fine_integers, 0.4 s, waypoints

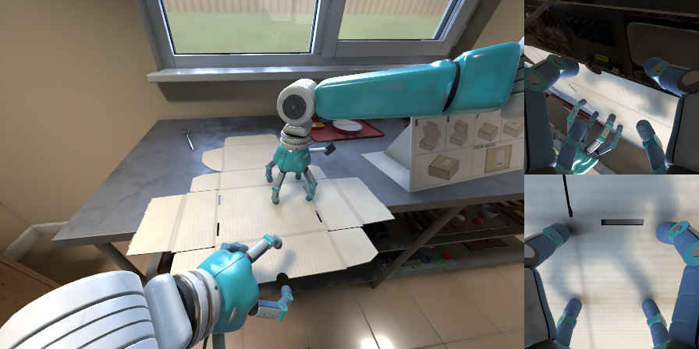R 480 -120 14, 0 1 -100, -72 69 1, 98, tips 0 -56 123, 57 0 122, 0 56 123, -55 0 123. L 282 -27 25, 45 -56 -69, -43 54 -72, 79, tips 0 46 123, 46 0 123, 0 -46 123, -46 0 123. Base. Head -7 39. Camera 158 -11 325, 77 -10 -63, -13 -99 0
48002,-11986,1437,-12289,28879,113,9817,0,-5574,12318,5742,0,12242,0,5583,12303,-5493,0,12294,28220,-2658,2545,-8897,25187,-10688,7940,0,4642,12349,4598,0,12291,0,-4638,12303,-4611,0,12300,0,0,0,-1276,6799

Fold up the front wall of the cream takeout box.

47891,-12080,-50,-12294,28883,79,9985,0,-5671,12327,5039,0,12459,0,5654,12300,-6093,0,12294,31459,-2881,6825,-9331,25032,-10449,7030,0,4627,12350,4634,0,12292,0,-4672,12305,-4629,0,12294,-1,3,-6,-1280,6796
